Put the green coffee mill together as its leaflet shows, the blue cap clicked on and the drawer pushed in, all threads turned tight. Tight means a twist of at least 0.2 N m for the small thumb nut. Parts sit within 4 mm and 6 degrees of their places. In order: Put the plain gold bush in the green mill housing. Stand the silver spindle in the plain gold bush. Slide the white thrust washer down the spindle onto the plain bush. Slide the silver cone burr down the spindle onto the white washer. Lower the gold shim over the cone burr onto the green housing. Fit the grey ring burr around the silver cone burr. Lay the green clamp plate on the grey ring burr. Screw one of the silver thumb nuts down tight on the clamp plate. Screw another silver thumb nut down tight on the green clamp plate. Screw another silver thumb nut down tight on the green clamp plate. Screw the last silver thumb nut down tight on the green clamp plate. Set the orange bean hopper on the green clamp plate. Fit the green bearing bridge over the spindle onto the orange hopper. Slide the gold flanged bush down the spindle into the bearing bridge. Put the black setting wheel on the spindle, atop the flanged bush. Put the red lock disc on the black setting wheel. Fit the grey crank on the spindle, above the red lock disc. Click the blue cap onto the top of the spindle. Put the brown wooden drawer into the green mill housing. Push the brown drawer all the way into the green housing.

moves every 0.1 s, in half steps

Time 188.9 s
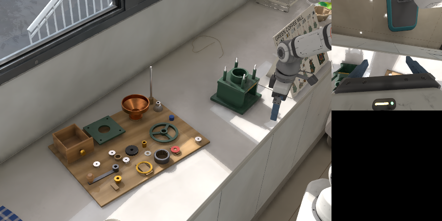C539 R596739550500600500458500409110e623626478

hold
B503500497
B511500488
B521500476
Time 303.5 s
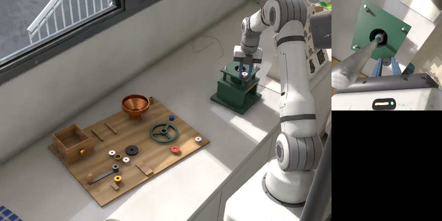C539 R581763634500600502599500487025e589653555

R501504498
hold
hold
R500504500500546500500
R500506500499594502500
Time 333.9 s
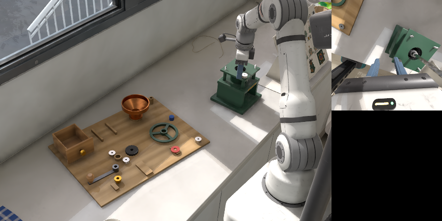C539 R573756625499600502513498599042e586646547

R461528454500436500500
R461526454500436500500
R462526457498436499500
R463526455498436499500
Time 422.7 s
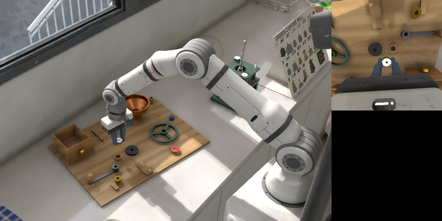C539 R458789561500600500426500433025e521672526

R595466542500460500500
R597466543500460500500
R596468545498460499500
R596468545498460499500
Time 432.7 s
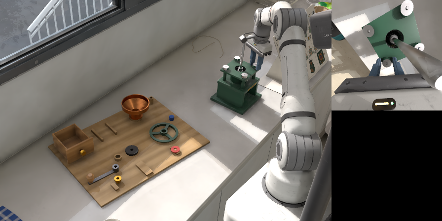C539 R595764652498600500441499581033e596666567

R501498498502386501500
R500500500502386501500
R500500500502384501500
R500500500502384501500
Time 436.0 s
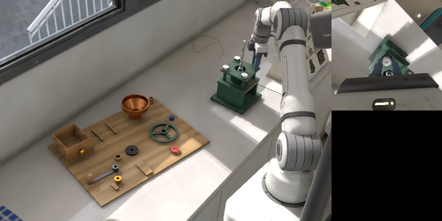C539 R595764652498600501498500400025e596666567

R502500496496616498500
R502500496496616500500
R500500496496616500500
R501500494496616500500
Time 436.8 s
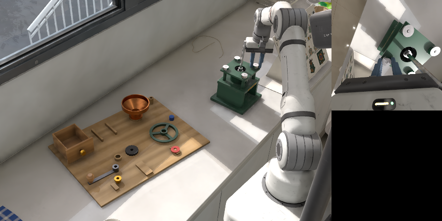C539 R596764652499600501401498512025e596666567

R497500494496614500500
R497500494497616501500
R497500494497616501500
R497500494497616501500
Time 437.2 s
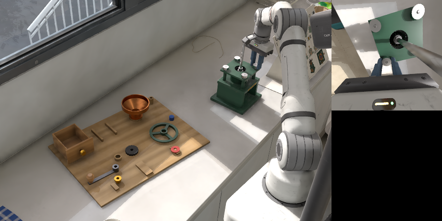C539 R596764652499600501442499582025e597666567

R496500495497616501500
R494500494495614502500
R496500495495614502500
R495500497497616501500
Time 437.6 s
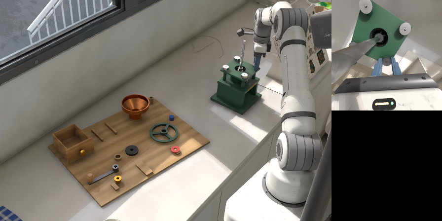C539 R596764652498600500522500598025e597666567

R495500497497616501500
R495500497497616501500
R496500498496614500500
R496500500497600501510
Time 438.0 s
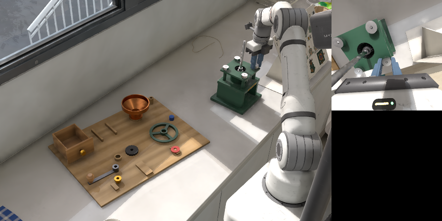C539 R596764652499600500587501549025e597666567

R496500500499522502508
R496500500499438502500
R500500500500394500500
R502500501502386501500
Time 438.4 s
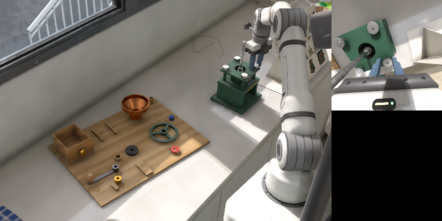C539 R596764652499600499574501567033e596667567

R501500498501384503500
R501500498501384503500
R500500500502386501500
R500498500502386501500
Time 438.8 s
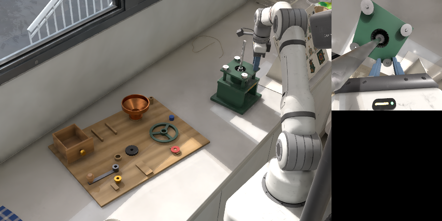C539 R596764652498600499500501600033e597667567

R500498500502384501500
R500500500502384501500
R500500500502384501500
R500500500502386501500
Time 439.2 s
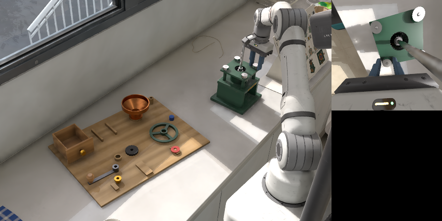C539 R596764652498600500426499567033e596666567

R500500500502386501500
R500500500502384501500
R500500500502384501500
R500498500502386501500
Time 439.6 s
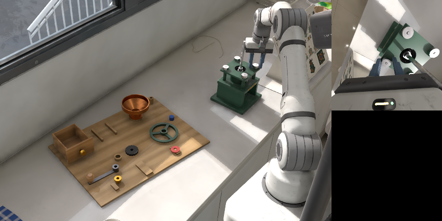C539 R596764652498600500400498490033e596666567

R501500498502386501500
R500500500502384501500
R500500500502384501500
R500498500502384501500
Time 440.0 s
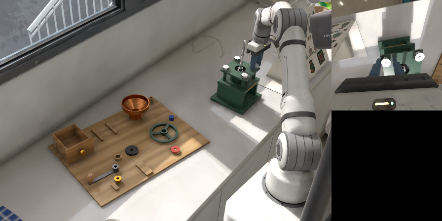C539 R596764652498600500440498420033e596667567

R501500498502386501500
R500500500502386501500
R500500500502384501500
R500498500502384501500
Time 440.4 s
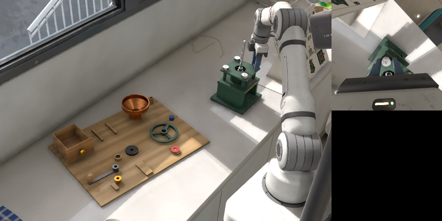C539 R596764652498600499519500402033e596667567

R500500500502386501500
R500500500502386501500
R500500500502384501500
R501498498502392501467
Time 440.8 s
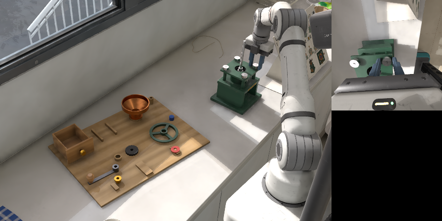C539 R596764652498600499586501448033e596667567

R501500498502430501500
R500500500
hold
R499498502500500500500
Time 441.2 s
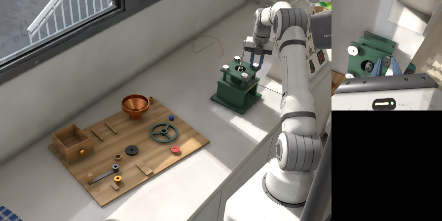C539 R596764651498600499597502477025e596667567

hold
hold
hold
hold
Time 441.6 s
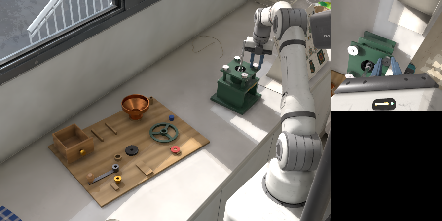C539 R596764651498600499597501477025e596667567

hold
R499498502500546500500
R499500502500594500500
R499500502498616499500
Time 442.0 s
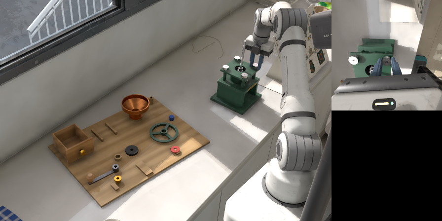C539 R596764651498600500579502439025e596666567

R500500500498616499500
R500500500498614499500
R503500499496614498500
R503500499496616498500
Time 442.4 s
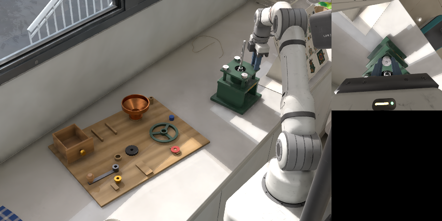C539 R595764652498600500509500400025e596666567

R502500496496616498500
R502500496496616498500
R502500496496616500500
R503500495496616500500
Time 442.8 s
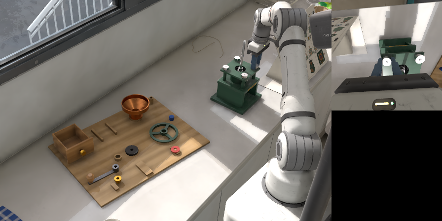C539 R595764652498600501431500427025e596666567

R501500494496616500500
R501500494496614500500
R499500493495614502500
R499500493495616502500
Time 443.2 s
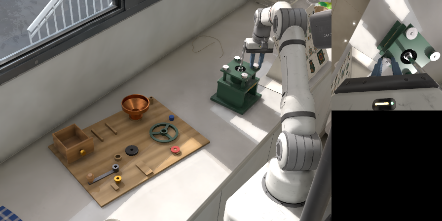C539 R596764653499600501400499502025e596666567

R498500492495616502500
R498500492495616502500
R497500494497616501500
R495500493497614501500
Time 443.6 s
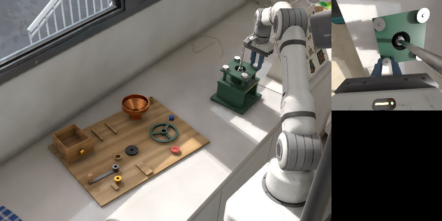C539 R596764652499600501435499576025e597667567

R495500493497614501500
R494500494496616500500
R494500494495616502500
R493500496497614501500
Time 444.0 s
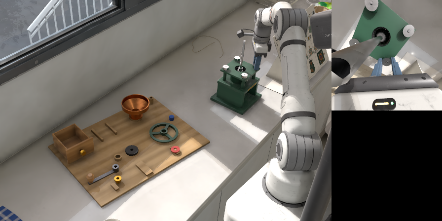C539 R596764652498600500512500599025e597667567

R493500496497614501500
R495500497497616501500
R494500499497616501500
R494500499497616501500
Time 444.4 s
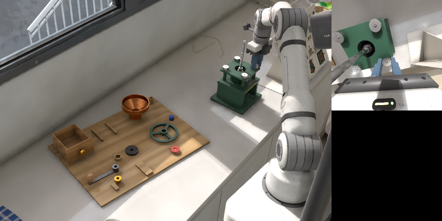C539 R596764652499600500582501558025e597666567

R496500500497600501510
R496500500497522501508
R496500500499438502500
R500500500501394503500
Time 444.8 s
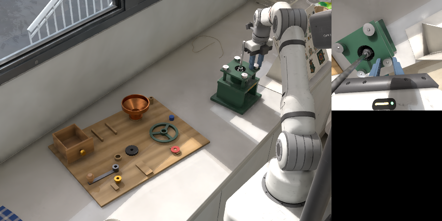C539 R595764652498600500581502558033e596667567

R501500498502384501500
R500500500502384501500
R500500500502384501500
R500498500502386501500
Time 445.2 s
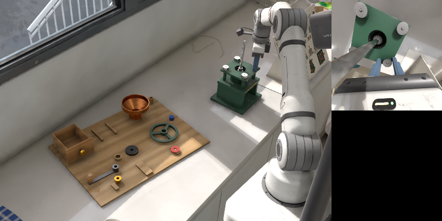C539 R596764652498600500511500599033e596667567

R500498500502386501500
R500500500502384501500
R500500500502384501500
R501500498502386501500
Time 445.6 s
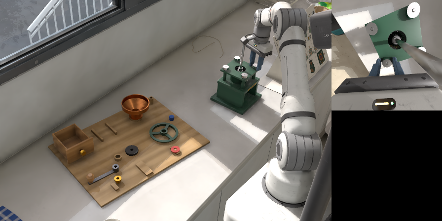C539 R596764652498600500434499575033e596666567

R500498500502386501500
R500500500502384501500
R500500500500384500500
R500500500500384500500
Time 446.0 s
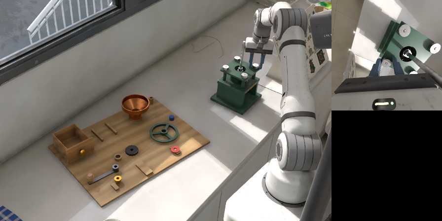C539 R596764652498600499400498501033e596667567

R500500500502386501500
R501500498502386501500
R501500498502384501500
R500498500502384501500
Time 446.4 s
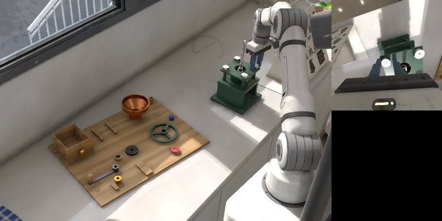C539 R596764651498600499432498426033e596667567

R500500500502386501500
R500500500502386501500
R500500500502384501500
R500500500502384501500
